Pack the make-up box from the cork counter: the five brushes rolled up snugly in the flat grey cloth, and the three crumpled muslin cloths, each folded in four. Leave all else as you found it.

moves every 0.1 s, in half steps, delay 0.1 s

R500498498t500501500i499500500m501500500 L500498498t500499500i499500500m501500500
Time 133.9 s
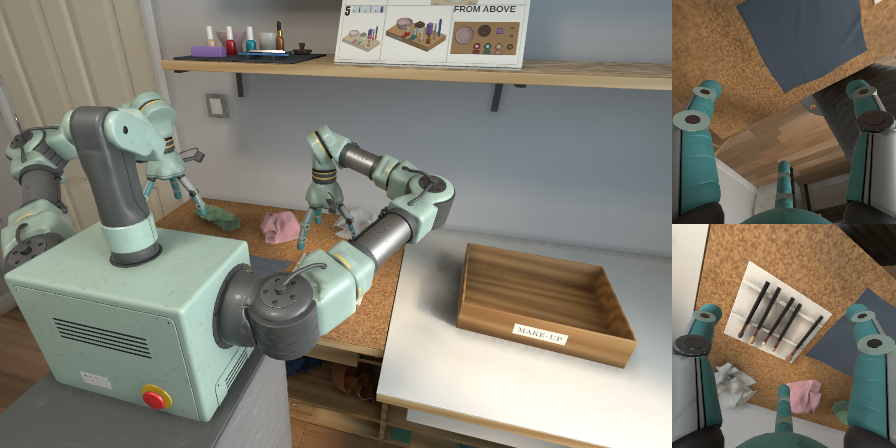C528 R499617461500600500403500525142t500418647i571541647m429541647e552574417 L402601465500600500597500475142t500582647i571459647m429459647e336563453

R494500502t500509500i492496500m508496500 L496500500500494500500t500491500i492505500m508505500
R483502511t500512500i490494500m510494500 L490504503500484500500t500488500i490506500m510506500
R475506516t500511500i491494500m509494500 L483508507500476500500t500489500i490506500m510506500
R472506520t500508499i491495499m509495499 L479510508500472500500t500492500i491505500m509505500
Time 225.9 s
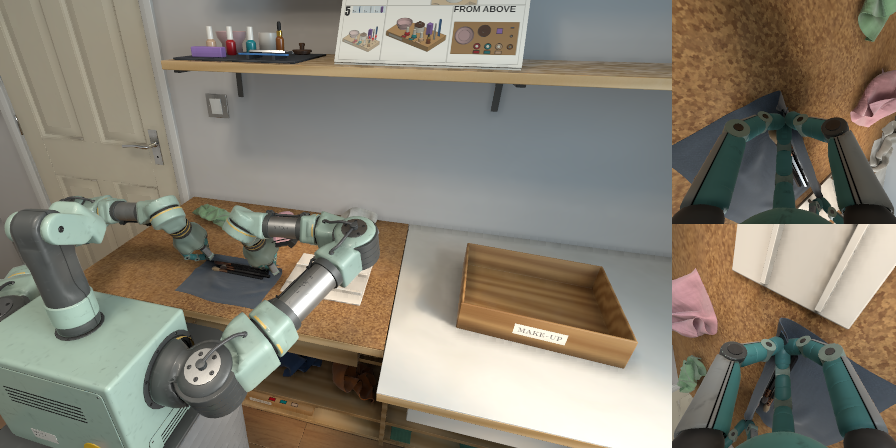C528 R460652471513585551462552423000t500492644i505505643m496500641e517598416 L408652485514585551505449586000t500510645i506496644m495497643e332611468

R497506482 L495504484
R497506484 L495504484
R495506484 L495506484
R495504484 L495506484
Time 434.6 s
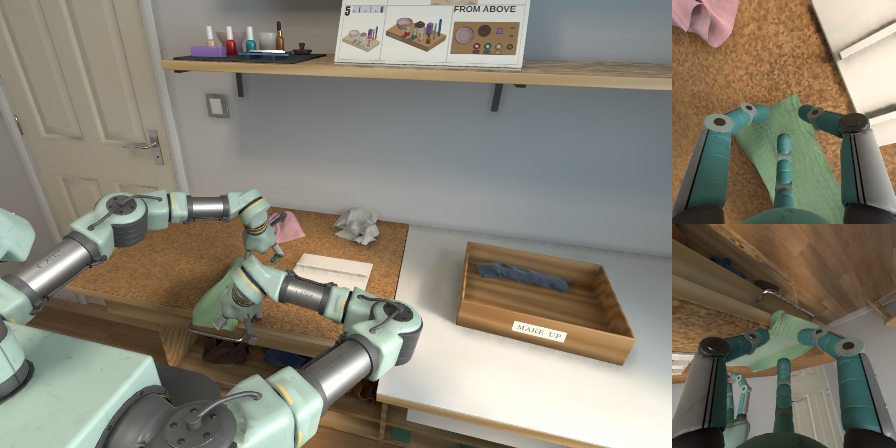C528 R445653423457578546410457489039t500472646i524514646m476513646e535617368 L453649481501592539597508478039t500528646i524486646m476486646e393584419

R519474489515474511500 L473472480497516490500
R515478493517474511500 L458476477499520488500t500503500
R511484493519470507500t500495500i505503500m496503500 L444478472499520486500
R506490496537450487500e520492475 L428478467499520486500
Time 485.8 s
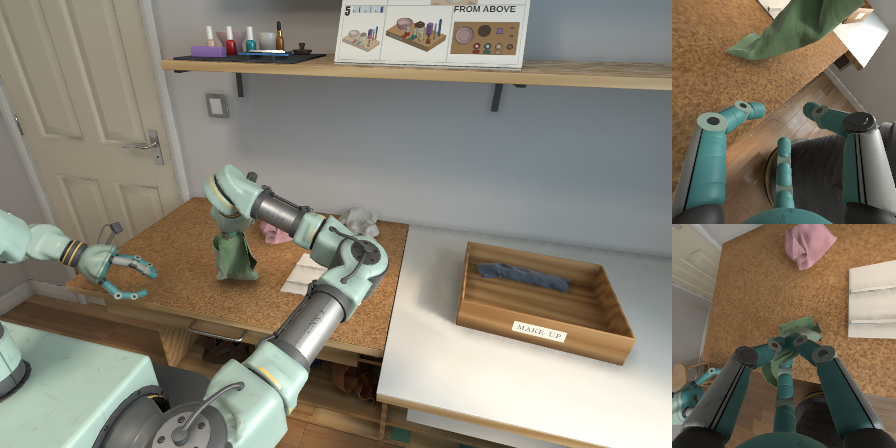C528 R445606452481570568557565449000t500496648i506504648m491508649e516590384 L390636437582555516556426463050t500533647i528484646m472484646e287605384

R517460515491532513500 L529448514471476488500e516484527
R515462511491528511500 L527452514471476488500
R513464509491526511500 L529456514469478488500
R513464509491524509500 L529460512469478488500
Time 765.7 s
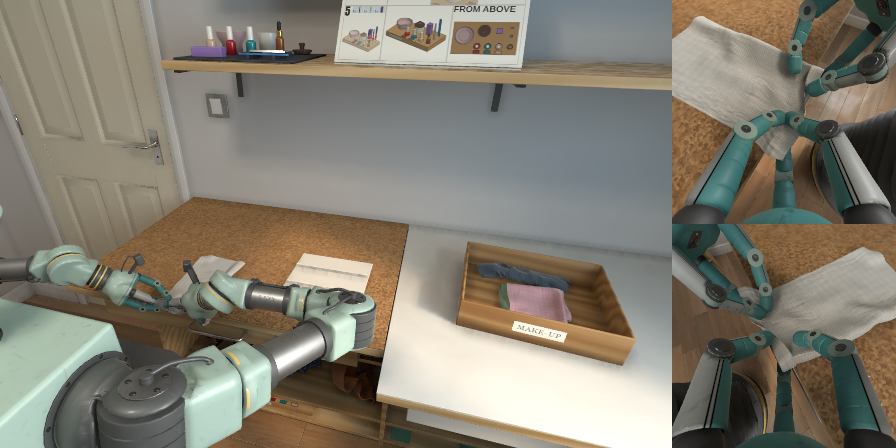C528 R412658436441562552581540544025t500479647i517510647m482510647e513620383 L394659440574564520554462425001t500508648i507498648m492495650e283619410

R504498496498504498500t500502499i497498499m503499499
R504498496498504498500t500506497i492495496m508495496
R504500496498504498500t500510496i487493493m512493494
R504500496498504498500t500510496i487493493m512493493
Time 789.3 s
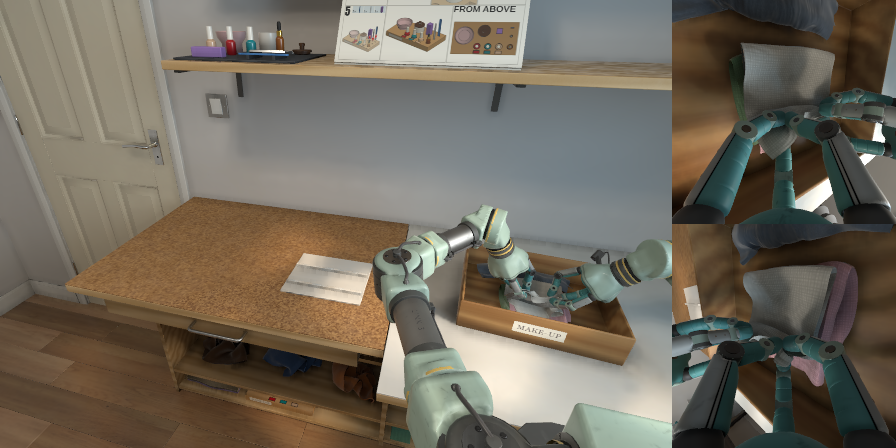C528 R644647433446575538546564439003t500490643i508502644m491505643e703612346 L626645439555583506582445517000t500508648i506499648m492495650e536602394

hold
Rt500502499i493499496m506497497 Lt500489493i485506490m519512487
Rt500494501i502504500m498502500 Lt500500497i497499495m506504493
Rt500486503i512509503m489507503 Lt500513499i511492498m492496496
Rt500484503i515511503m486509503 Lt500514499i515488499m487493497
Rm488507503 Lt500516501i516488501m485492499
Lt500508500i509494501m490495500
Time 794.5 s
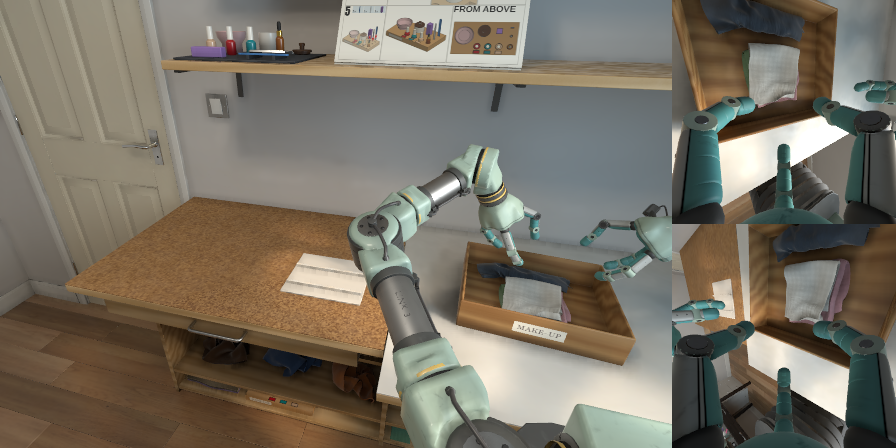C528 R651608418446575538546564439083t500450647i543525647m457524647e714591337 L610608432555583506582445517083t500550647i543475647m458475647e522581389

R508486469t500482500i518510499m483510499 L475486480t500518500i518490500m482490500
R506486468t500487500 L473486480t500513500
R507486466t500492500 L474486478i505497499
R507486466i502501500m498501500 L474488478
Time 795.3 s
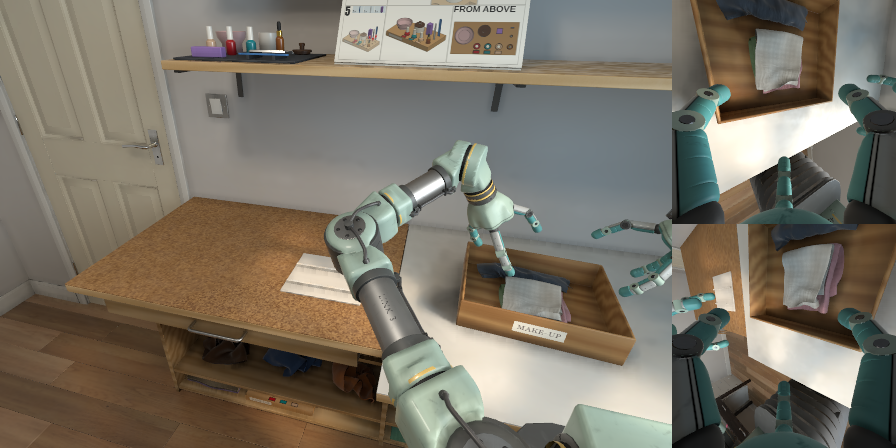C528 R654604407446575538546564439130t500427646i564536646m437536647e720590331 L601605426555583506582445517130t500573647i563463647m437464647e513580386

R504488468 L476488478
R504490468 L476488476
R504490468 L476490476
R505492466 L478492476
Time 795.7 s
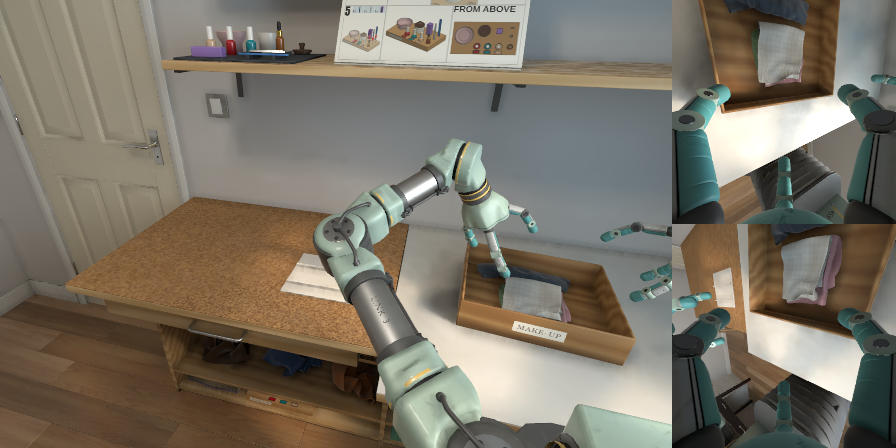C528 R654603402446575538546564439130t500427647i564536646m437536647e722590328 L597603423555583506582445517130t500573647i563463646m437464647e509580384

R503494466 L478492476
R504494472 L481494481
hold
hold
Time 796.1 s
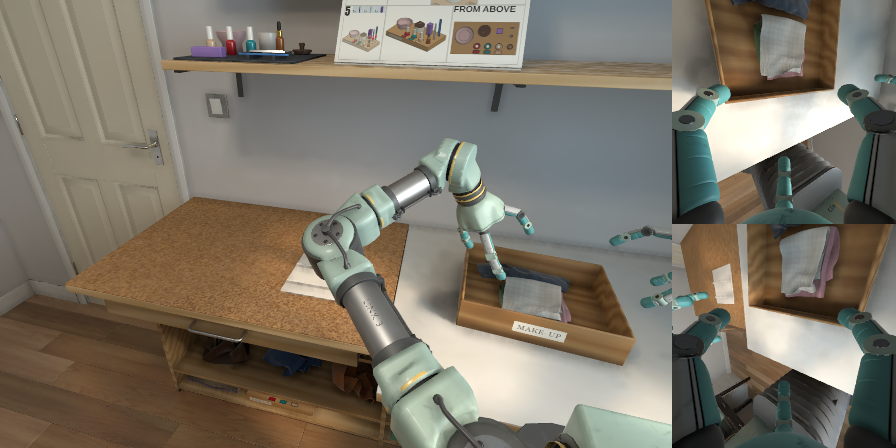C528 R655602397446575539546564439130t500427647i564536646m437536647e724590325 L593602419555583507582445517130t500573647i563463646m437464647e505580382

L498498498
hold
hold
R498498496 L512498503508510507500t500492500i492504500m507504500
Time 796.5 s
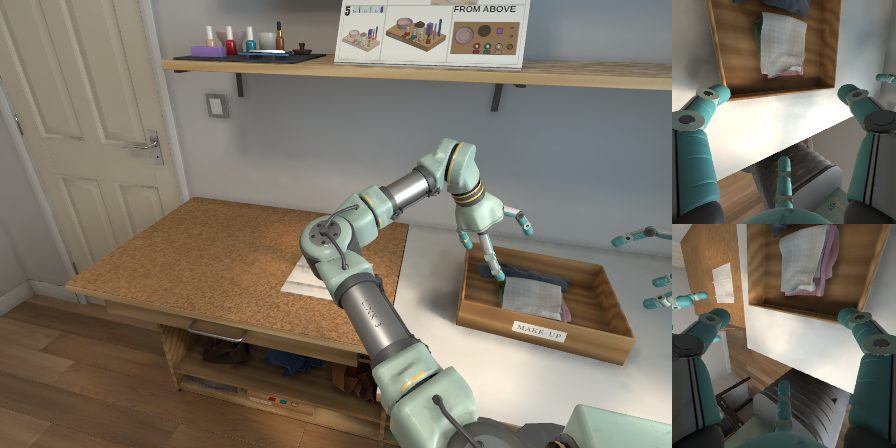C528 R655602396446575538546564439130t500427647i564536646m437536647e725590324 L593602419555583506582445517130t500573647i563463646m437464647e504580382

L523502510517522515500t500488500i489506500m510505500
L533504514524530522500i489506500m510505500
L535508515526532524500t500494500i490506500m510505500
L535510515526532524500t500496500i489506500m510506500
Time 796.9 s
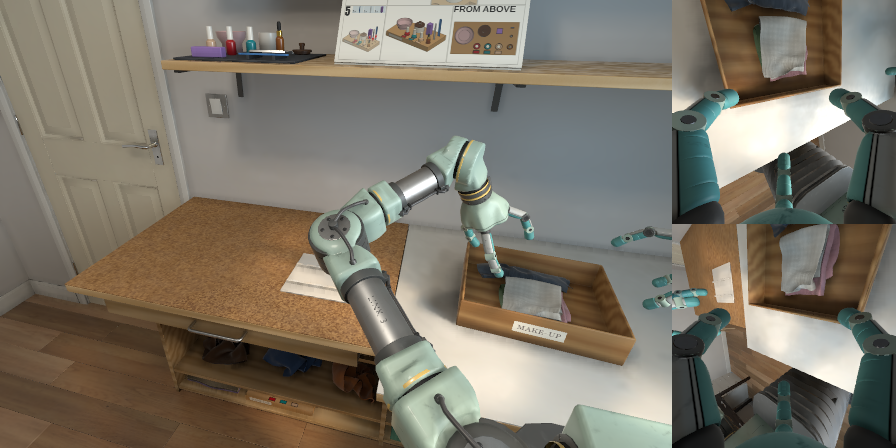C528 R655602396446575538546564439130t500427647i564536646m437536647e725590324 L597603421548587508587452501106t500562647i552469646m447469647e512576384

L535512517524532522500t500495500i489506500m510506500
L535514519524532522500t500493500i490506500m510506500
L535516519524532522500t500492500i490506500m510506500
L535518517526532524500t500491500i496503500m509505500
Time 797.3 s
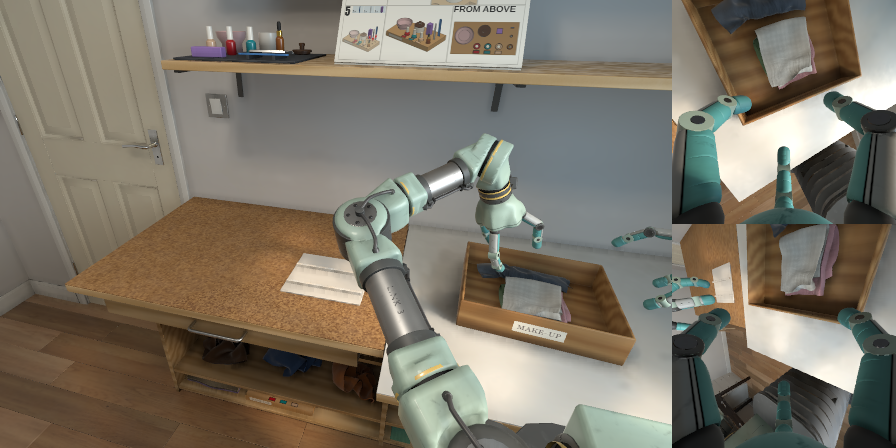C528 R655602396446575538546564439130t500427647i564536646m437536647e725590324 L602606425538592513591465478083t500555647i540477647m459476647e521572386

L537520517526532524500t500492500i496503500m504503500
L537522519526532524500t500489500i497502500m503502500
L537524519526532522500t500498499i495503499m504503499
L537524519526532522500t500495499i490506498m510506498
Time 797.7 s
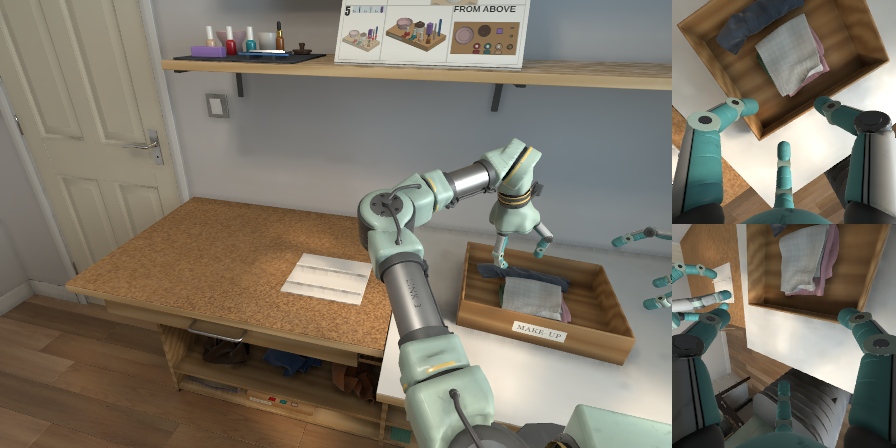C528 R655602396446575538546564439130t500427647i564536646m437536647e725590324 L608609428529594520589481458068t500545647i535480647m465480647e528570387

L537526519524532522500t500499500i499500500m501501500
L535526521524532524500t500493499i496502499m504502499
L537528521526532522500t500497500i505497501m495497501
L537530519526532522500i504498501
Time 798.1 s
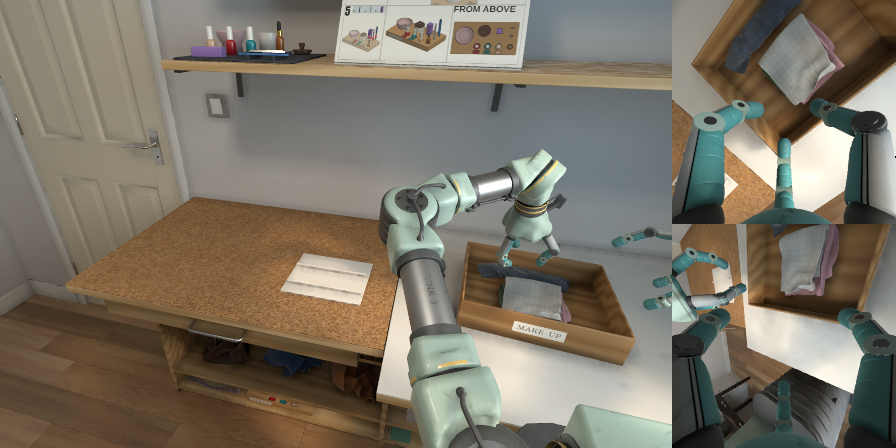C528 R655602396446575538546564439130t500427647i564536646m437536647e725590324 L614614432520594529580501440057t500541646i530483646m470483646e537568388

L537530519524530522500
L537530521517522515500
L536532523
L536538525
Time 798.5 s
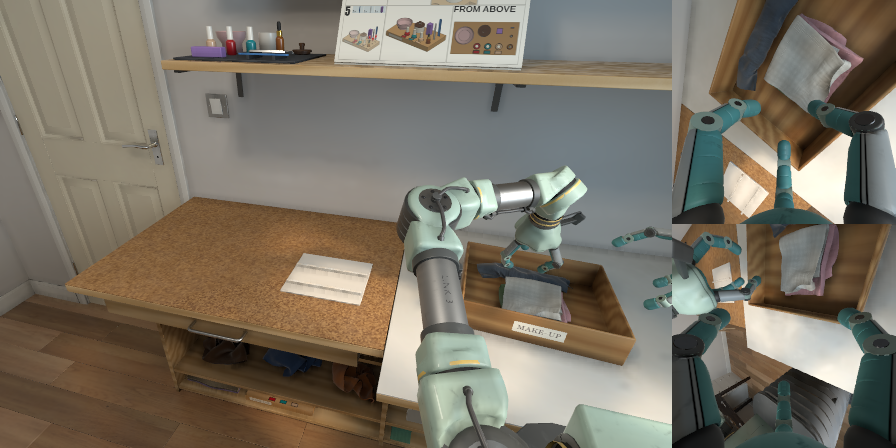C528 R655602396446575538546564439130t500427647i564536646m437536647e725590324 L621620436515591539567520428061t500539646i533481647m466481647e546569388

L536542525
L536544527
L538546525
L538548525
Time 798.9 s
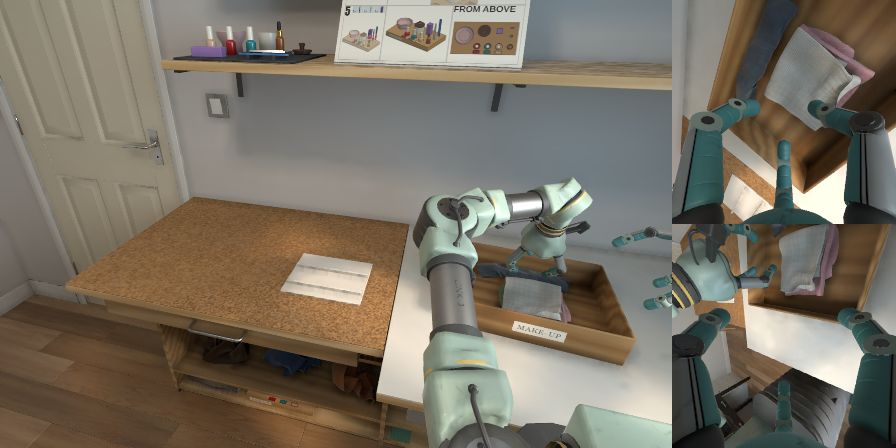C528 R655602396446575538546564439130t500427647i564536646m437536647e725590324 L628627441514591539566521428062t500539646i534481647m466481647e554574390

L538552525
L538554527
L538552525
L525536518
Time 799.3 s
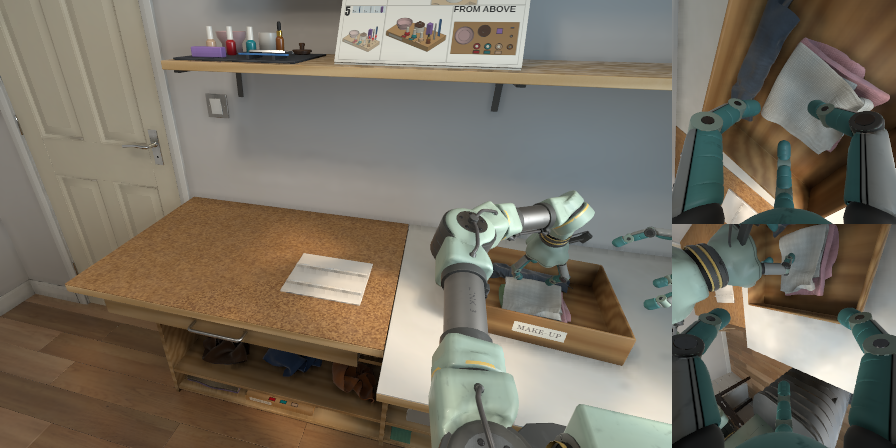C528 R655602396446575538546564439130t500427647i564536646m437536647e725590324 L635637446514591539566521428062t500539646i534481647m466481647e563581390

L512516507
hold
hold
hold
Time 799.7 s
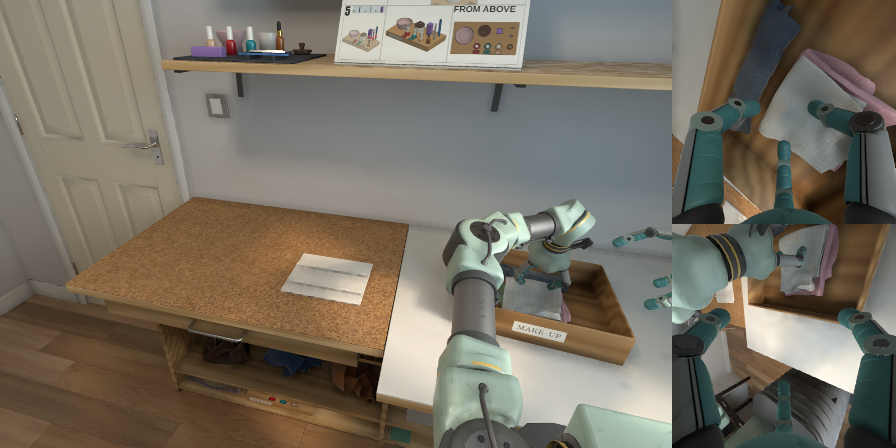C528 R656602396446575538546564438130t500427647i564536646m437536647e725590324 L639641448514591540566521428062t500539646i534481647m466481647e568585390

hold
L496498500
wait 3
L496512502
L497526508
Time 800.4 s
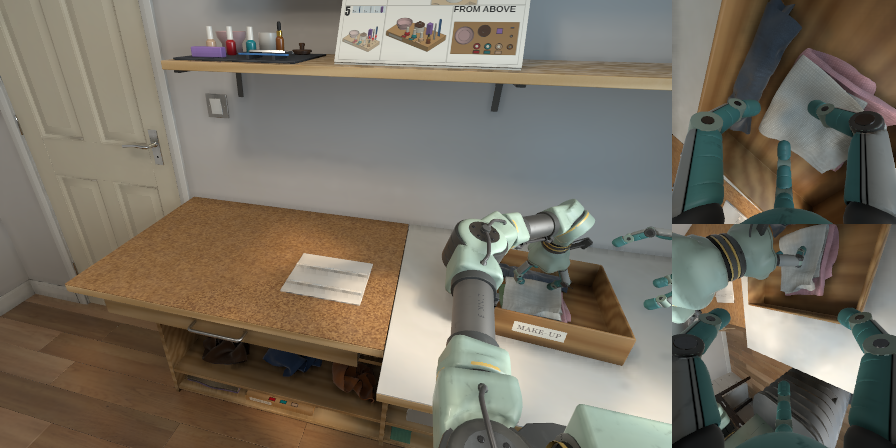C528 R655602396446575538546564439130t500427647i564536646m437536647e725590324 L638641448515591540566521428062t500539646i534481647m466481647e568585390

L497536510
L499532510
L500524506
L498518504
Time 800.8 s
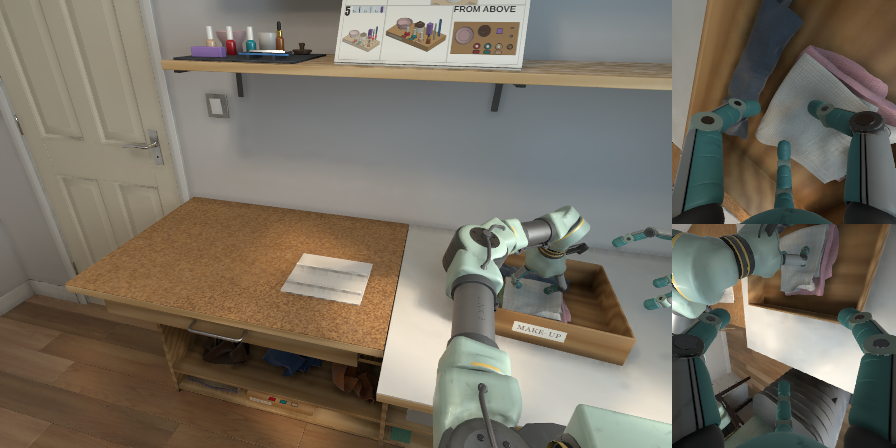C528 R655602396446575538546564439130t500427647i564536646m437536647e725590324 L638647450515591540566521428062t500539646i534481647m466481647e569589390

L498512502
L498508502
L500502502
L500500504
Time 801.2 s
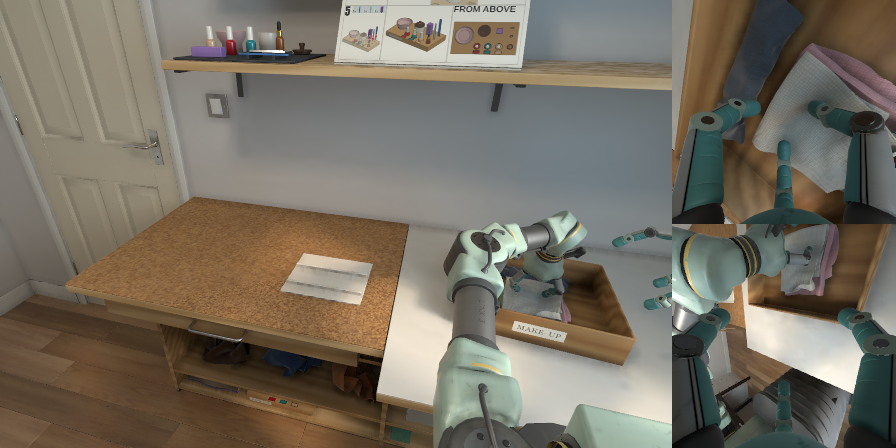C528 R655602396446575538546564439130t500427647i564536646m437536647e725590324 L639650451515591540566521428062t500539646i534481647m466481647e570591391

L500498504
L500498506
L500496506
L501496508
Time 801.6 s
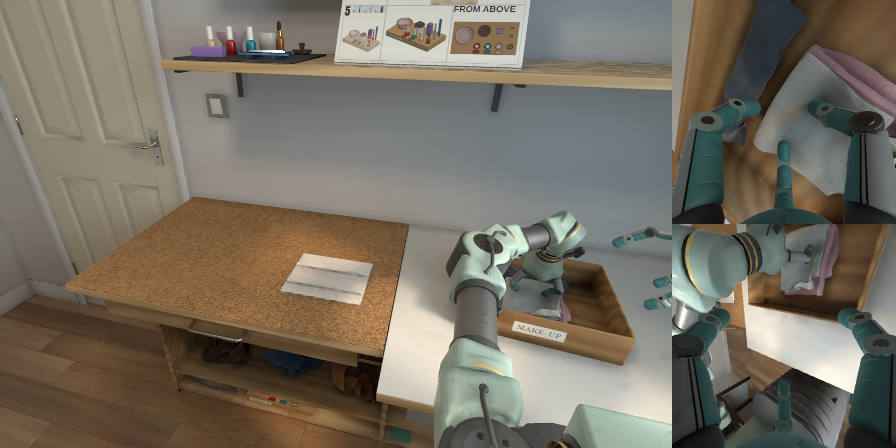C528 R655602396446575538546564439130t500427647i564536646m437536647e725590324 L639650452515591540566521428062t500539646i534481647m466481647e571591390

L501496508
L501498510
L501498510
L501498510
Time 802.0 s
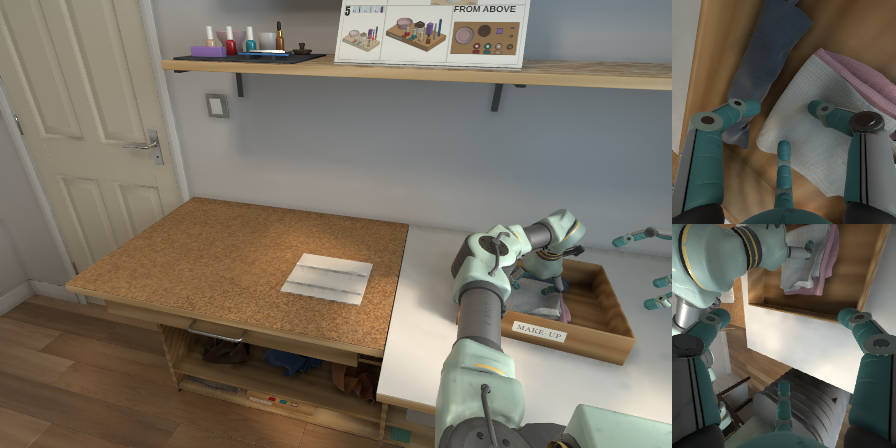C528 R655602396446575538546564439130t500427647i564536646m437536647e725590324 L640650454514591540566521428062t500539646i534481647m466481647e573592390

L502496506
hold
hold
hold
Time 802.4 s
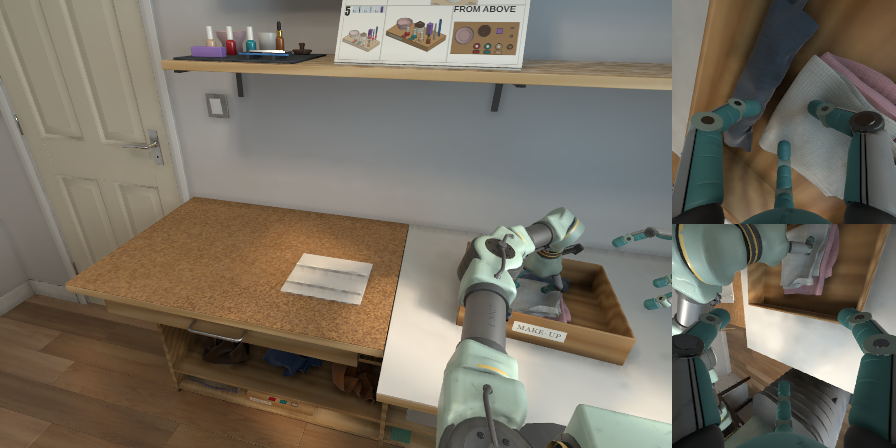C528 R655602396446575538546564439130t500427647i564536646m437536647e725590324 L641650456515591540566521428062t500539646i534481647m466481647e576593389

L498498500
L500498504
L502498506
L502498506
L502498506
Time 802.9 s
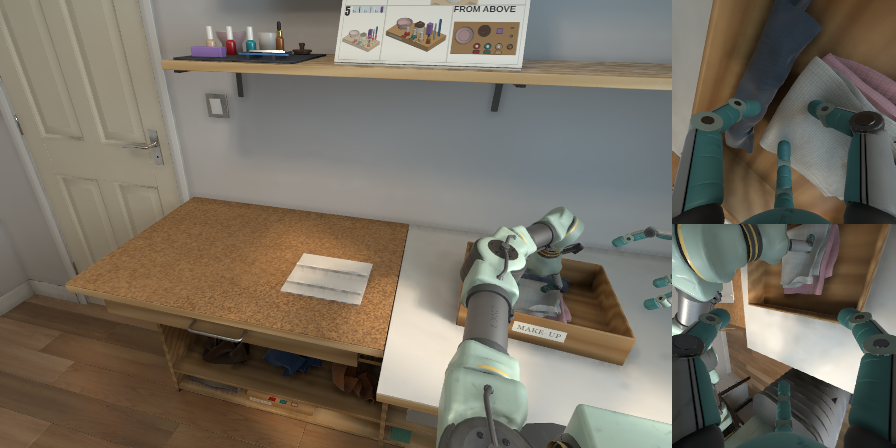C528 R655602396446575538546564439130t500427647i564536646m437536647e725590324 L641650457515591540566521428062t500539646i534481647m466481647e578594388

L500498506
L500498506
L500498506
L499498508
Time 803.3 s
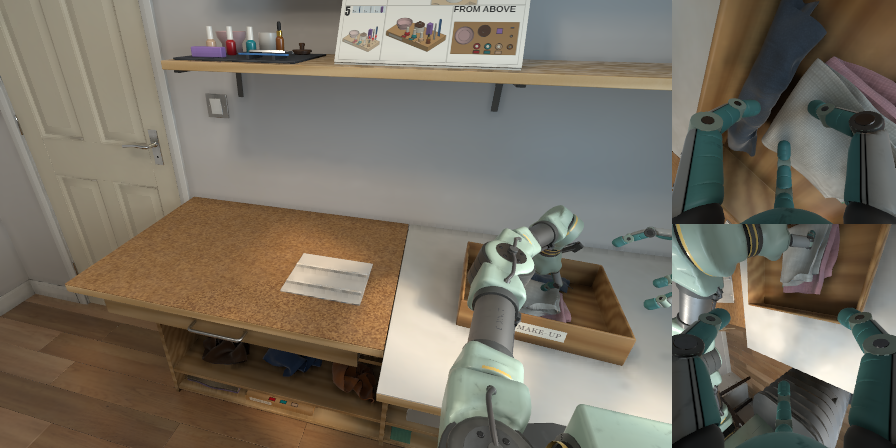C528 R655602396446575538546564439130t500427647i564536646m437536647e725590324 L642650459515591540566521428062t500539646i534481647m466481647e581595387

L502498506
hold
hold
L494496496
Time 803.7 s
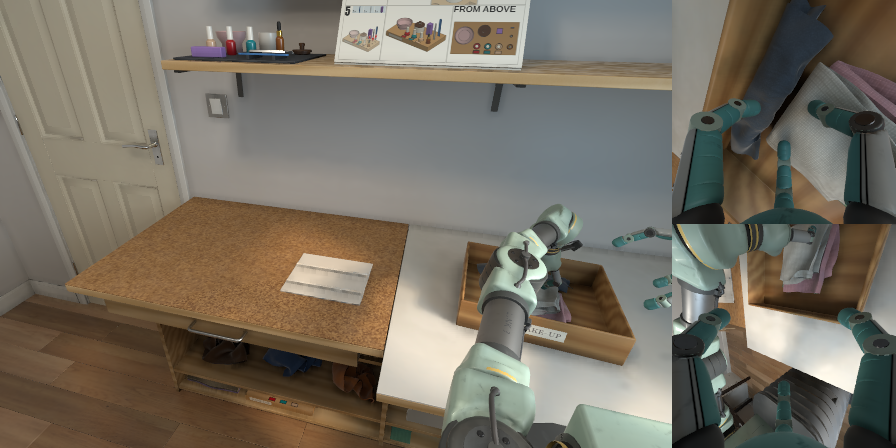C528 R655602396446575538546564439130t500427647i564536646m437536647e725590324 L643651461515591540566521428062t500539646i534481647m466481647e586596385

hold
hold
hold
hold
R498498500t500501500i499500500 L494486494
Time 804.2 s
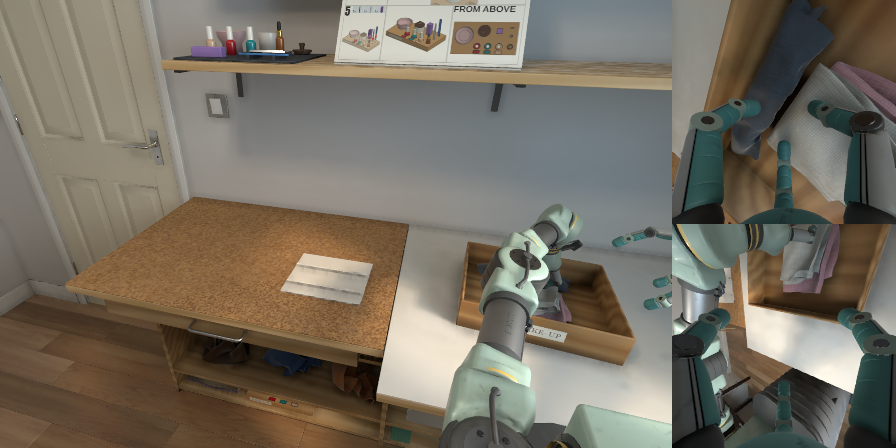C528 R655602396446575538546564439130t500427647i564536646m437536647e725590324 L643650461515591540566521428062t500539646i534481647m466481647e586596385

R498498502t500504501i494497502m506497502 L494476494
R498500504t500502500i498499500m502499500 L492466493
R500502506t500504501i495497501m505497501 L493464491
R499504510t500508501i490494501m510494501 L493464491
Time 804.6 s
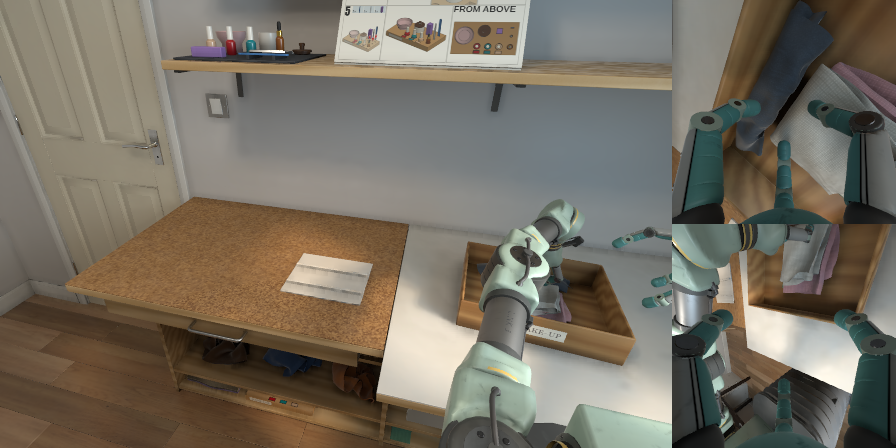C528 R656602397446575538546564439124t500430647i560535647m440535647e724590324 L642647461515591540566521428062t500539646i534481647m466481647e586594385

R501504512500500498500t500499500i499500500m501500500 L491466491500498498500t500505501i504498500m496498500
R501504516500502494500t500503500i495497500m504498500 L487464491496492494500t500513501i511493500m489494500
R501504518501502488500t500502499i499500499m500500499 L481464491491486487500t500513500i512493500m489493500
R500508526501504486500t500509499i499499499m505497499 L473464486487482483500
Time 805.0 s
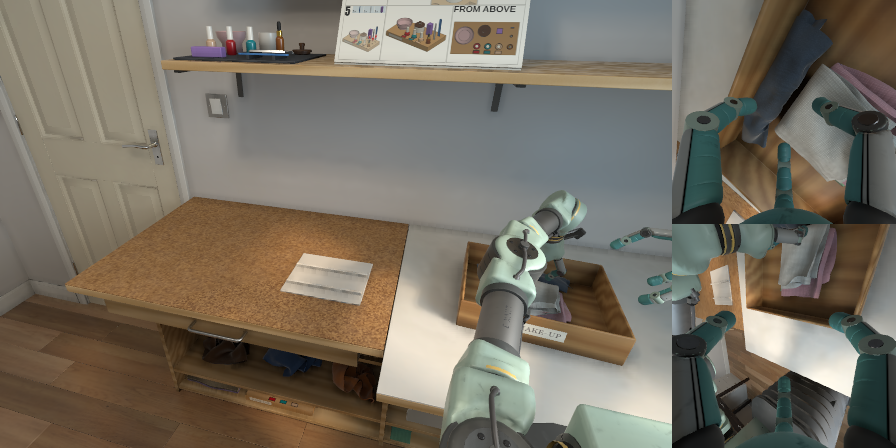C528 R656603399448576539547563438113t500434648i554531648m445532648e724590325 L641641460515591539568519429077t500547647i540477647m460477647e584590385

R502512532499504484500t500503499i498499499m501499499 L465464483485482481500
R503514540499506484500t500503499i497498499m502498499 L457464481486482479500
R503516544501504484500t500502500m502499500 L451466478486482479500
R504518548501504484500t500501500i499500500m500500499 L445464478486480479500
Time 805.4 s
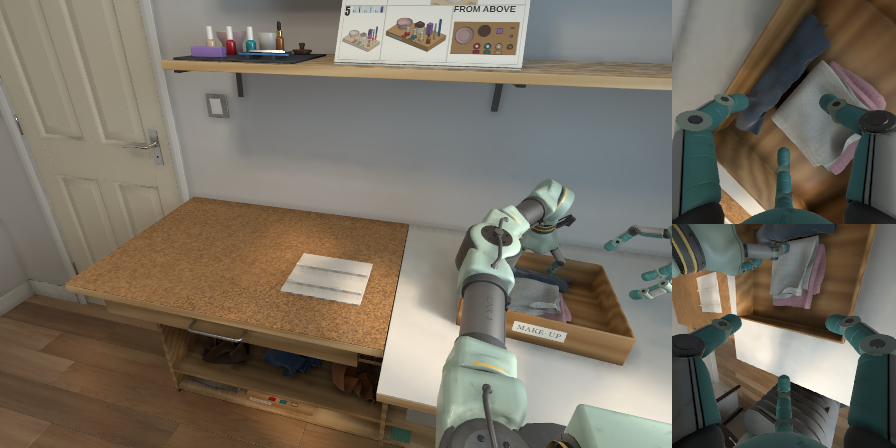C528 R657606406456581540551559437104t500440646i551530646m448530647e720587329 L636635458522592533577505436089t500553647i546473647m455474647e574586389

R504520550501504484500t500504500i493496500m507496500 L444464476485480481500
R506520553501504484500t500501500i499500500m501500500 L440466473485480481500e413498514
R506522555501506484500t500503500i496497500m505497500 L440466473485482481500
R504524552501506484500t500499500i503501500m498501500 L440468473485480481500
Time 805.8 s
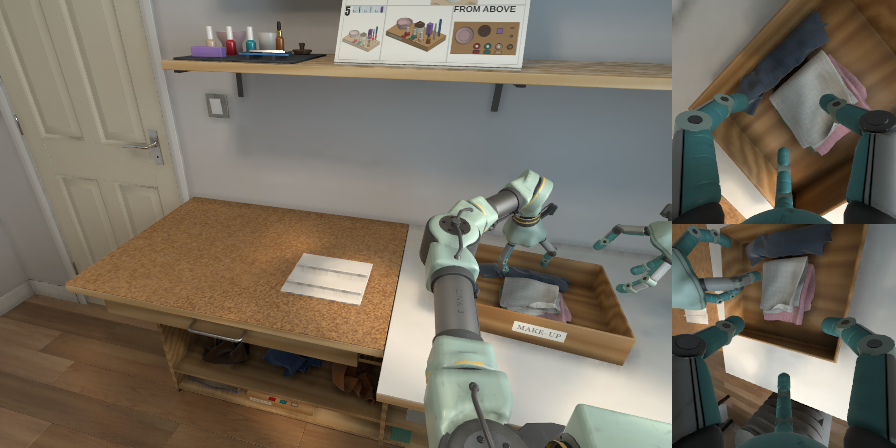C528 R659611416466585541555553436096t500442647i548528646m452528647e714585336 L625629453530591528584489447089t500553647i546473647m455473647e553583392

R502526550501506482500 L442470476485480481500
R503526546501504484500t500499500 L444472476485480481500
R501526544501504484500t500505500i496498500m504498500 L448472476485482481500t500504500i503498500m496498500
R501526540501504484500t500506500 L452474476485482481500t500512500i511494500m489494500
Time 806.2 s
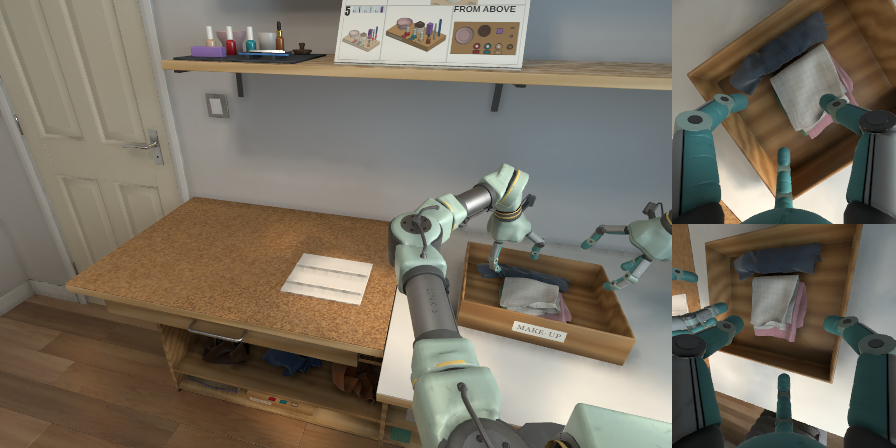C528 R660615424474587542558549434099t500442647i550528647m451528647e709584340 L617625450536590525588476458090t500553646i546473647m455473647e542583393

R499528536501504484500t500505500i495498500 L456476477483482483500t500519500i517490500m483490500
R498528532501504486500i495498500m504497500 L457478479481482485500
R496530532499504486500t500501500i496498500m504498500 L460478477479482484500t500509500
R498534532499504486500t500503500i497498500 L460480477479482484500t500503500
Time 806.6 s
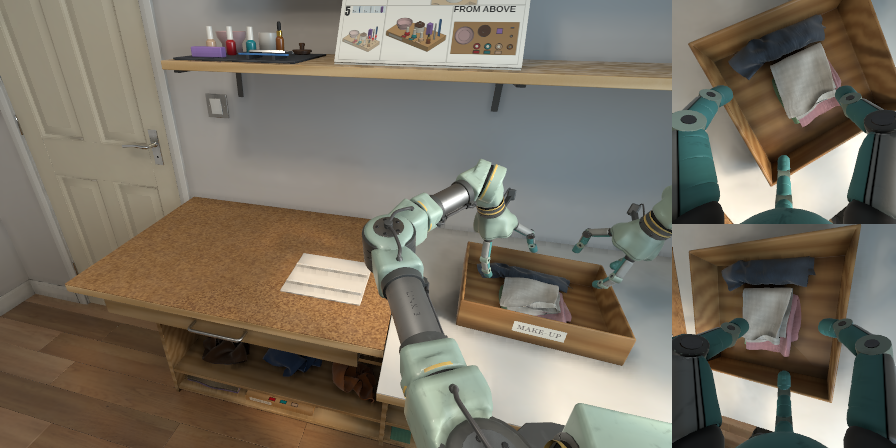C528 R660620431483589542560543433087t500448647i544526647m456525647e704584345 L609621446543588521588463471127t500572647i562464647m438464647e530584392

R496536532501502486500t500502500i497498500m503499500 L460480477481482485500
R494538530501502486500t500506499i492495499m507496499 L459480479481482485500
R494538528501502486500t500502500i498499500m502498500 L462480477481482485500
R492538527501504486500i502501500m498501500 L462482477479482484500
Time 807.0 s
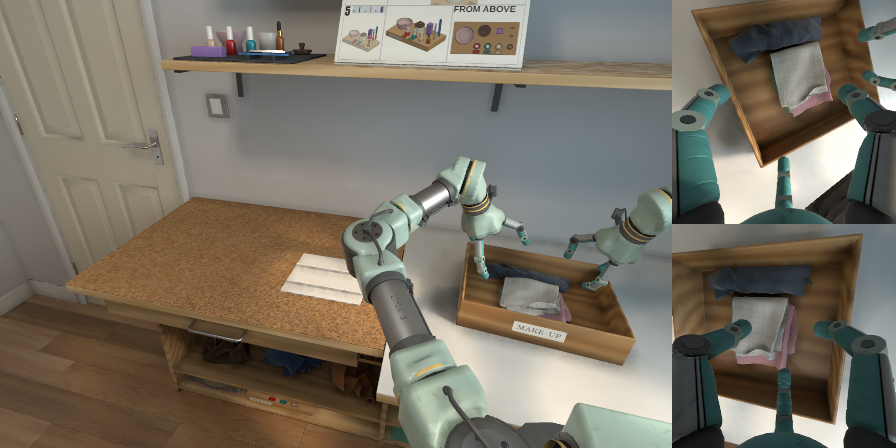C528 R659627437491590542563538432075t500452646i538522646m462523646e698585349 L603618443550585515587452486130t500573647i563463647m437463647e522585390

R492540527501504486500 L462482477479484484500
R490542525501504486500 L462484477481484485500
R490546525499504486500 L464484475481484487500
R490546523501504486500 L464486475481482487500
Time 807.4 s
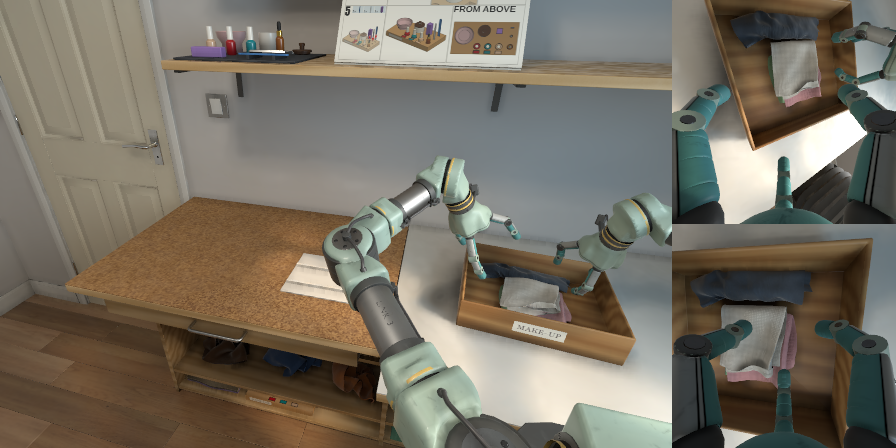C528 R658635442500591542564533431080t500452646i541524646m459524646e691588354 L596615439556582511582443501130t500573647i563463647m437463647e514587388

R490544521501502486500 L468488476481482487500
R493530514 L477490484487488489500
hold
hold
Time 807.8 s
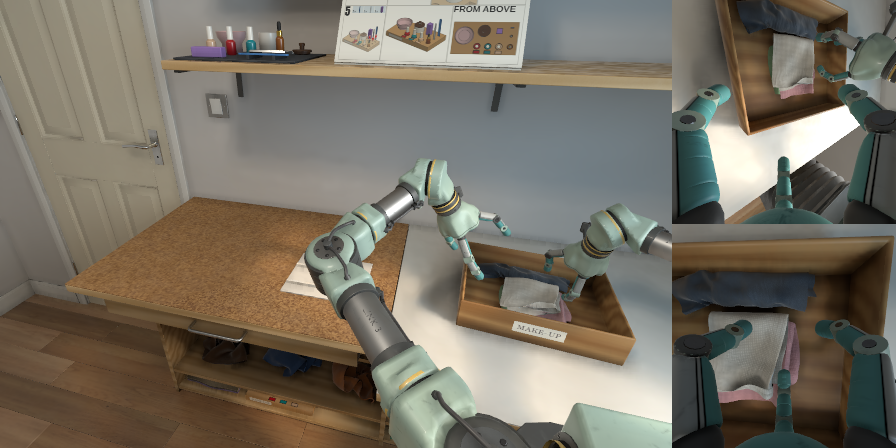C528 R656642446507590542566528430080t500452646i541524646m458524646e684591357 L591613436561579508577438514130t500573647i563463647m437463647e506590385

L502498496
hold
hold
hold
